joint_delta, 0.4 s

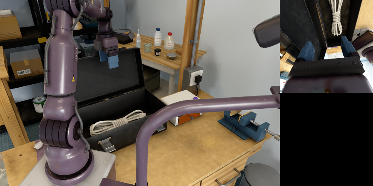R joints -5 20 1 92 -2 70 51, 410 37 319, -2 -3 -100, -70 -71 4, 78. Camera -333 -285 661, 82 21 -53, 25 -97 0

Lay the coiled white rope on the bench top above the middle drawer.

R544485486692514313439500
